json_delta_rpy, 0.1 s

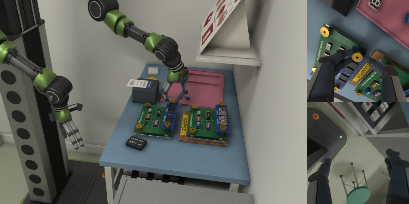R 147 -205 783, 26 -13 -96, 70 -65 28, 126, tips 0 -75 146, 12 74 147, -12 74 147. L 525 24 875, -12 -6 -99, 91 39 -14, 24, tips 0 21 145, 12 -21 147, -12 -20 147. Base. Camera 600 -1062 1503, -13 85 -51, 99 15 2

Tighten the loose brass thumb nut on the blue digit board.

{"right": {"position": {"x": 0.3, "y": -0.3, "z": -0.1}}, "left": {"position": {"x": -0.2, "y": 0.4, "z": 0.1}, "rotation": {"roll": 0.1, "pitch": 0.0, "yaw": 11.5}, "grip": 0.20}}
